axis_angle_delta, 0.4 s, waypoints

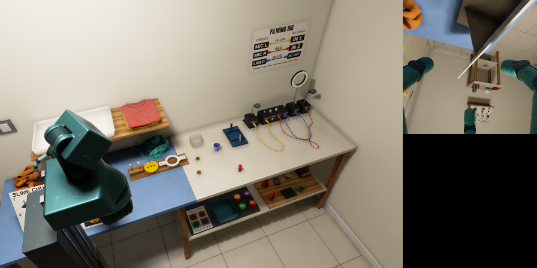R -231 548 1137, -66 -14 -74, -9 -96 26, 100, tips 0 -63 153, 48 28 153, -49 28 153. Base. Camera 181 -584 2196, 25 69 -68, 93 -36 -2

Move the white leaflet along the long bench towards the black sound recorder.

position: -0.2 0.4 -2.7; rotation: 0.79 -0.01 -0.62 0.5; gripper: 7.0; thumb: 0.0 1.4 0.0; index: -1.5 -0.8 0.0; middle: 1.6 -0.8 0.0
base: 0.0 0.0 0.0
